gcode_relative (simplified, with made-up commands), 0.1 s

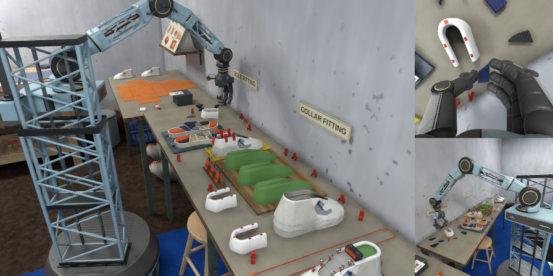R 459 -711 80, 0 0 -100, 92 -40 0, 21, tips 0 -22 175, 30 20 177, 0 22 178, -30 20 177. Base. Camera -1347 -595 717, 90 -1 -44, -2 -100 -3

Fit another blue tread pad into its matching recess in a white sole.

G91 G1 X-14.9 Y4.3 Z5.0 A0.1 B0.0 C-9.5 S6.0
